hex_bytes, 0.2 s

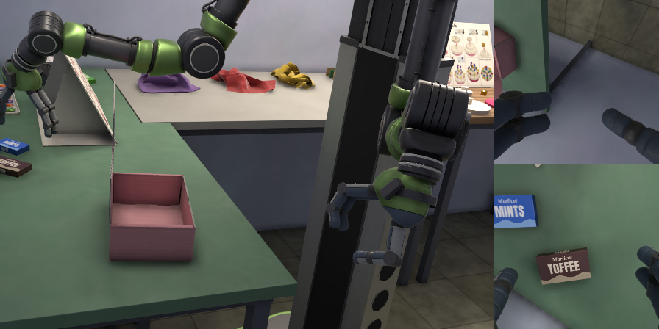R -452 541 1387, 5 100 4, 94 -4 -33, 121, tips 0 -70 145, 12 68 147, -12 68 147. L 202 447 813, -56 82 10, 42 39 -82, 45, tips 0 32 130, 12 -30 131, -12 -31 131. Base. Camera 650, 5 38 92, 99 -13 0

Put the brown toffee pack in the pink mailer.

7A777D84D7F78187E4098800800800800800800800800800800800800800800800A3C800800800800800800800800800800800800
